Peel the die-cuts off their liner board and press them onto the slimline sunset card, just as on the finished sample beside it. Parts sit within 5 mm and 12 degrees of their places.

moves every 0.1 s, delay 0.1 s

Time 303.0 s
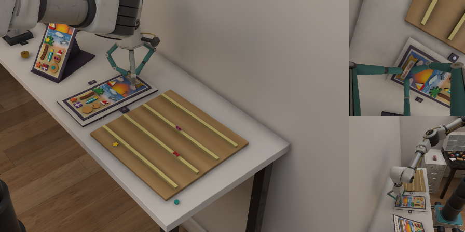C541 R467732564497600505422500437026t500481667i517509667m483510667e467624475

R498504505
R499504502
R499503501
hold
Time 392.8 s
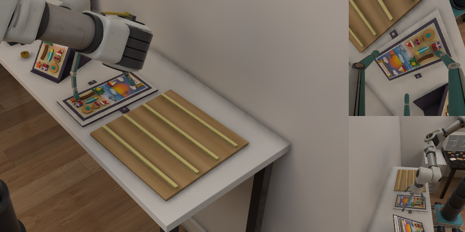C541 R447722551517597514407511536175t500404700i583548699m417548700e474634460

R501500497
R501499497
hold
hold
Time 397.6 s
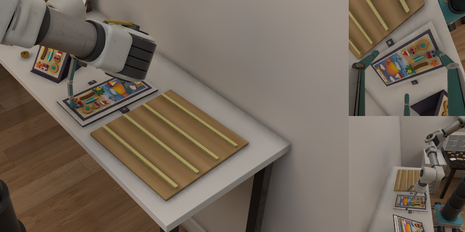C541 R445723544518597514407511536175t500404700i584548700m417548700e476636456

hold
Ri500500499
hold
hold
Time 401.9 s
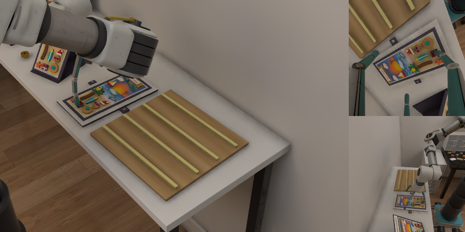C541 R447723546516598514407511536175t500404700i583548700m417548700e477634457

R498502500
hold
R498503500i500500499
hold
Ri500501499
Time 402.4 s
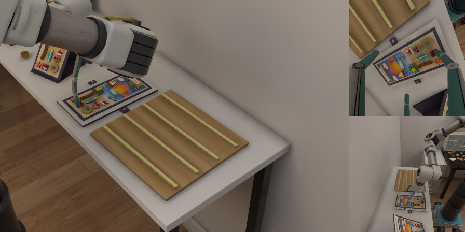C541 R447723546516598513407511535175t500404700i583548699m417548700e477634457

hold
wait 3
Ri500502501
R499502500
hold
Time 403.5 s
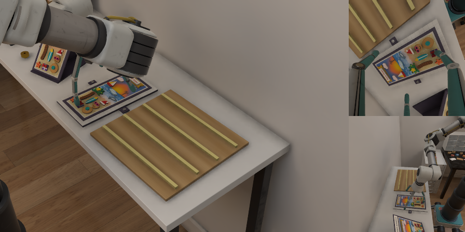C541 R447723546516598513407510535175t500404700i583548700m417548700e477634457

R498501500
R498500500
R498499500i500502499
R499497500
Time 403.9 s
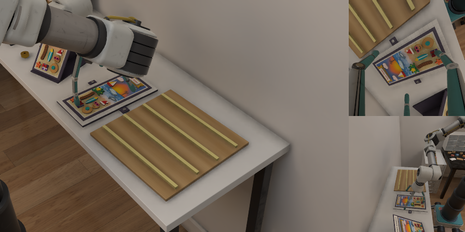C541 R447723546516598513407511535175t500404700i583548700m417548700e477634457

R498496499
R493496496501501499500i501500499
R488497493i500499500
R488500494
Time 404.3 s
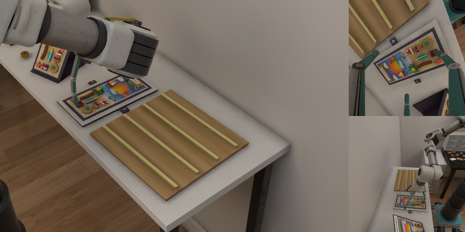C541 R446722545517597514407511536175t500404700i584549699m417548700e477635456

R492503496
hold
R499503500i500499500
R500502501
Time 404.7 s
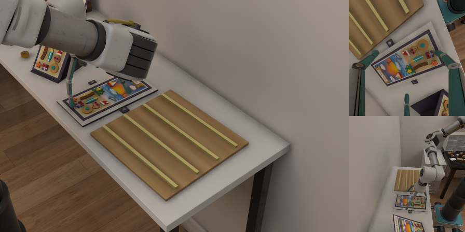C541 R444723544517597514408511536175t500404700i583549699m417548700e476636456

hold
R500500502
hold
hold
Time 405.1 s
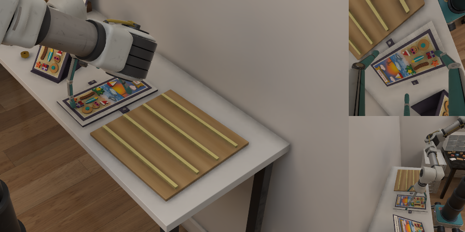C541 R445723544517597514408511536175t500404700i583548699m417548700e476636456

R500499501
hold
hold
hold
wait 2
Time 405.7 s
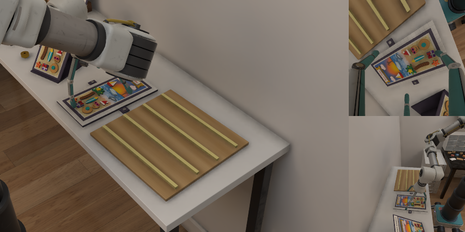C541 R445723545517597514408511536175t500404700i584548699m417548700e476636456

hold
hold
hold
R499499501
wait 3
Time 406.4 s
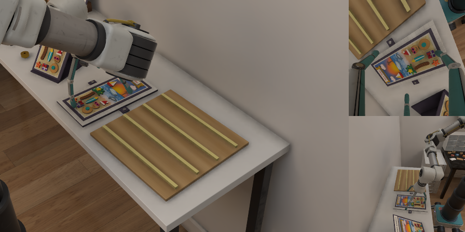C541 R445723545517597514408511536175t500404700i584548699m417548700e476636456

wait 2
R498497499
R498493500
R497488502
R497486507
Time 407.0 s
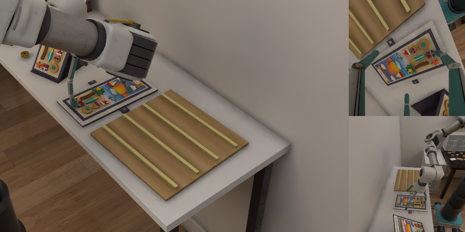C541 R445722545517597514407511536175t500404700i584548699m417548700e476635456

R494488516
R492493524
R490497530
R490499532
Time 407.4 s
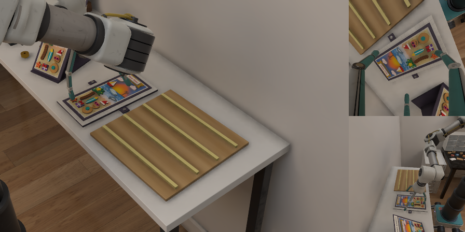C541 R443719551517597514407511536175t500404700i584548699m417548700e473634461

R493504524
R496510513
R498512504
R498511501
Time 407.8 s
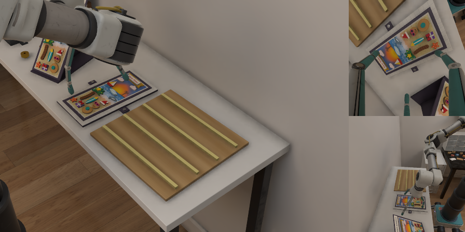C541 R442721557517597514408511536175t500404700i584548699m417548700e469634466

R499506499
R500503498
R501500497
R501499496
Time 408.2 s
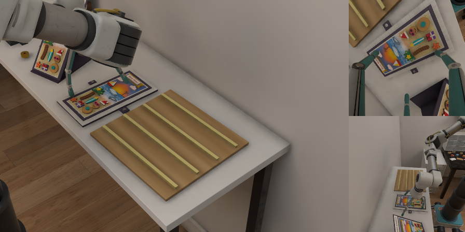C541 R442723556517597514407511536175t500404700i584548699m417548700e468635465

hold
hold
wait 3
R498497502i502498500
R498493504
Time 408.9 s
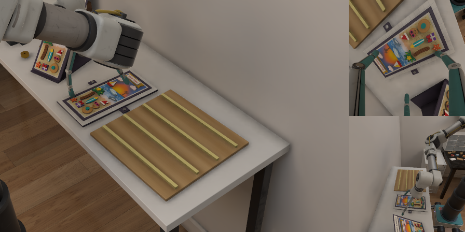C541 R442723556517597514408511537175t500404700i582549699m417548700e469635465

R499488504e503491505
R504485505
R518488508i499501500
R530494511
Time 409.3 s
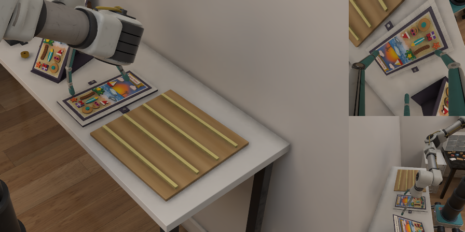C541 R443720557517597514408511536175t500404700i585547699m417548700e470632466

R528502510
R517509506
R506512503
R501510501
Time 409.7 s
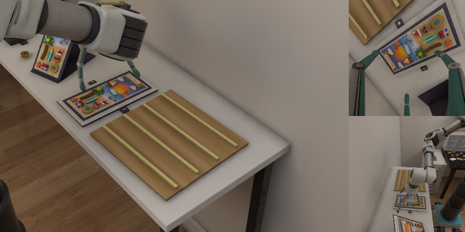C541 R451721560517597514408511536175t500404700i583548699m417548700e471631466

R500506499
R501503498
R501501497
R501500497
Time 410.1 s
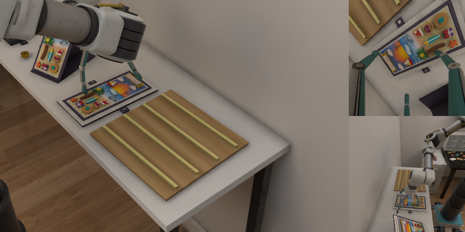C541 R452723560517597514408511536175t500404700i583548699m417548700e471632466

hold
hold
R500499499
hold
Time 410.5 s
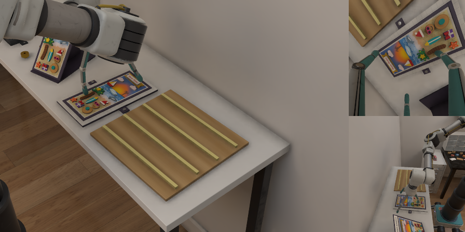C541 R452723559517597514407511536175t500404700i583549699m417548700e471632465

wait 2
Ri501499500
R499499500
R497496502
R496493503i501498501
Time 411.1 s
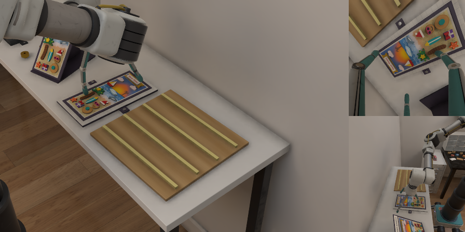C541 R452723559517597514408511536175t500404700i583549699m417548700e471632465

R497488504
R501486505i499500500
R509488510
R516493515
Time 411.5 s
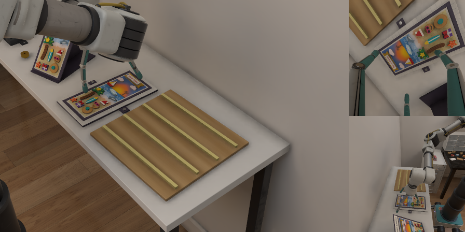C541 R452720560517597514408511536175t500404700i583547700m417548700e472630466

R515500514
R509506509
R503508504
R500507501
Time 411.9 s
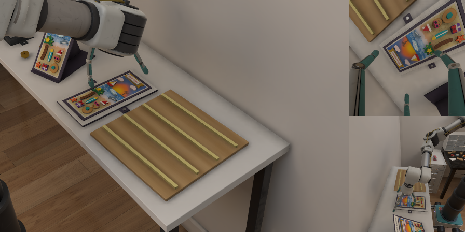C541 R456720564517597514407511536175t500404700i583548700m417548700e470629468

R500504501
R502502501
R503501500
R503500500
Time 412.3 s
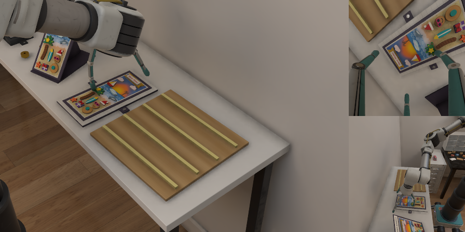C541 R457722565517597514407511536175t500404700i583548700m417548700e470630468

hold
hold
hold
hold
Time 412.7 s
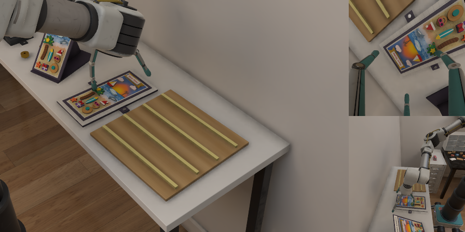C541 R458722565517597514408511536175t500404700i583549699m417548700e470630468

R497497500i501499500
R496494500
R499491501
R506489504
R519491509i499500500
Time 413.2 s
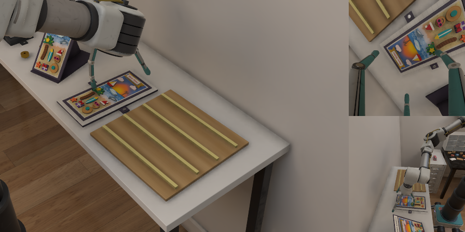C541 R458720565517597514408511536175t500404700i584548699m417548700e470629468

R531495515
R540497518
R541500519
R530504514
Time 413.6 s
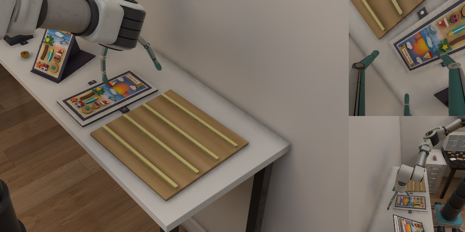C541 R469719570517598514407511536175t500404700i583548699m417548700e470626471

R517510508
R506511503
R500510501
R497506501
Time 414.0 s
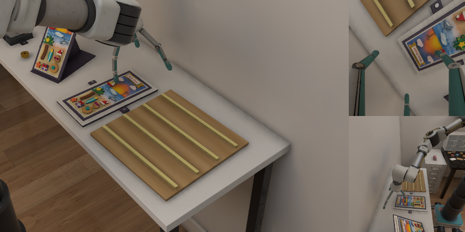C541 R474722572517597514407511536175t500404700i583548699m417548700e467626473

R496503501
R495500501
R495499501e499497503
hold
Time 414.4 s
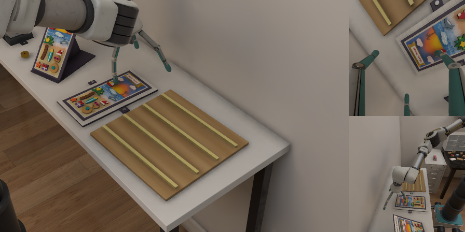C541 R473723572517597514408511536175t500404700i583547699m417548700e467627474

hold
Ri501502500
hold
R498499500i501503500
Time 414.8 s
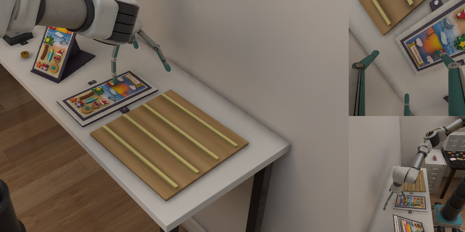C541 R473723572517597514407511536175t500404700i583546700m417548700e467626474

hold
R499498500i501504499
R501495499
R502491500
R503486502i500499500
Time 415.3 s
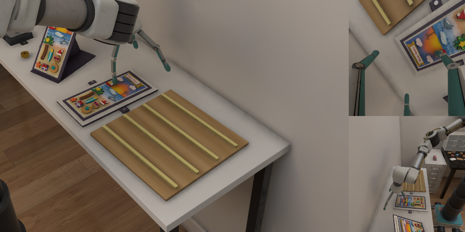C541 R473722572517597514407511536175t500404700i584550699m417548700e468626474

R500486512
R496490528
R493498533
R493506525
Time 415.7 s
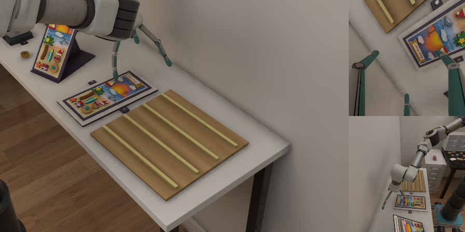C541 R473719577517597514407511536175t500404700i584549699m417548700e462623480

R496511512
R499511503
R500508500
R501504498
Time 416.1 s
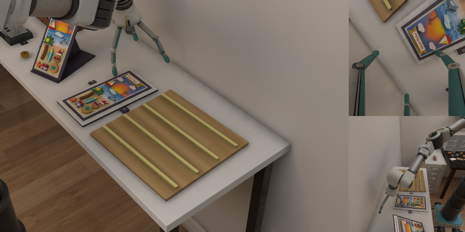C541 R472722582517598514408511536175t500404700i584549699m417548700e455624484

R502501497
R503499496
hold
hold
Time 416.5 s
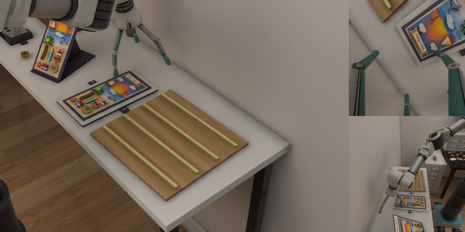C541 R473723581517597514408511536175t500404700i584549699m417548700e455624483

hold
hold
hold
R500499498
R500498498
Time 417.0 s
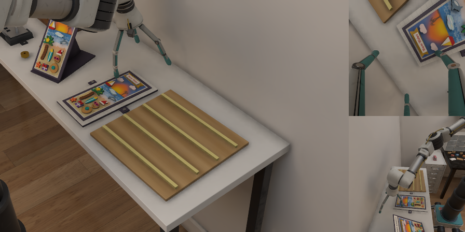C541 R473723581517597514407511536175t500404700i584549699m417548700e456624483

R500498498
hold
hold
hold
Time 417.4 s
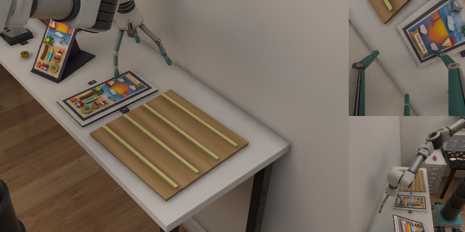C541 R474723581517597514408511536175t500404700i584549699m417548700e456624482

hold
R498499500
R496499497
R494499494
R494499490
R495498489
hold
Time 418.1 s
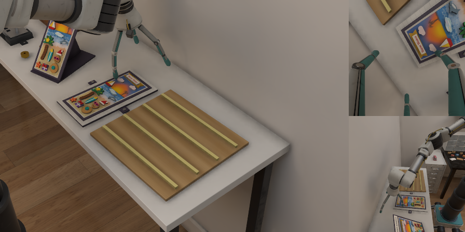C541 R472723579518597514408511536175t500404700i584549699m417548700e459625480

R499499496
R501499499
R502499500
R501499500
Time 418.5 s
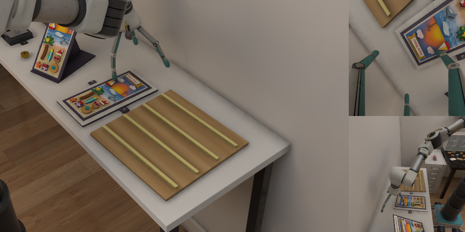C541 R472723578517597514408511536175t500404700i584549699m417548700e461625479

hold
hold
hold
hold
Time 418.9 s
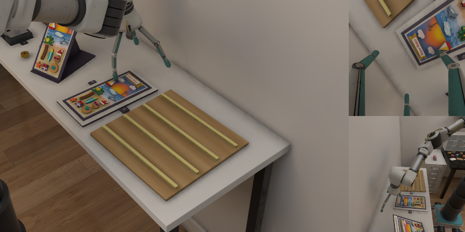C541 R473723578517597514408511536175t500404700i584549699m417548700e460625479

R499499500
R500499501
hold
hold
hold
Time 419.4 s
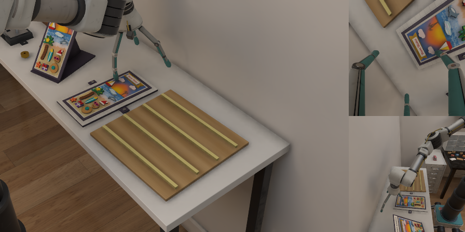C541 R473723578517597514408511536175t500404700i584549699m417548700e460625480

hold
hold
hold
R498499500
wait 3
R499496499
R499494499
R503492498
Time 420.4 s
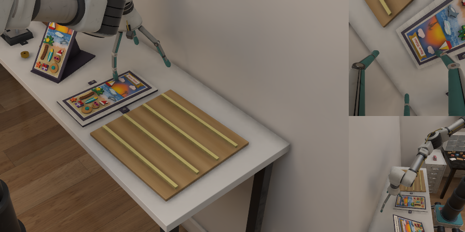C541 R473722578517597514408511536175t500404700i584549699m417548700e460625479

R506492498
R511495497
R512498497
R509501498
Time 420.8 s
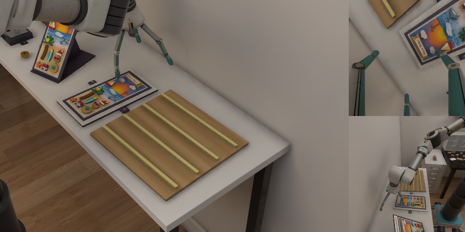C541 R476721578517597514407511536175t500404700i584549699m417548700e462624479

R504502499
R500503499
hold
R499501499
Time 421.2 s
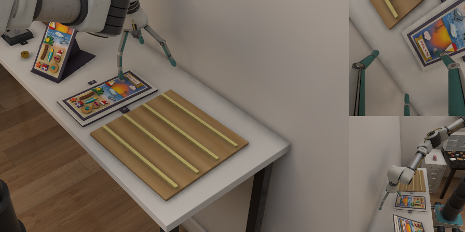C541 R477722577517597514408511536175t500404700i584549699m417548700e462625479

R499500500
R499500500
hold
hold
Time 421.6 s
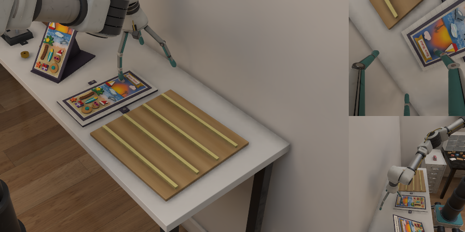C541 R477722577517597514407511536175t500404700i584548699m417548700e462625479

hold
R499500499
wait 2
R499501500
hold
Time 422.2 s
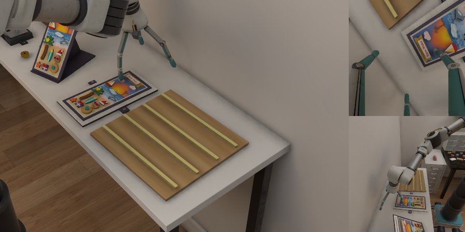C541 R477722577517598514407511536175t500404700i583549700m417548700e461625479

R499501500i500499500
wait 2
R499498500
R499494500
R500489499i501500500
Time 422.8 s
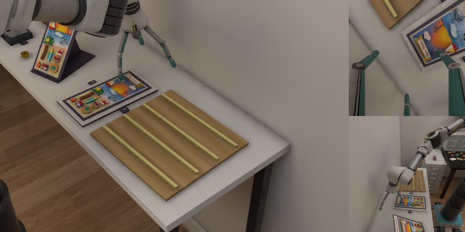C541 R477723577517598514407511536175t500404700i583548699m417548700e461625479

R503485498e512492496
R509487495
R515493492
R513502492i499500500
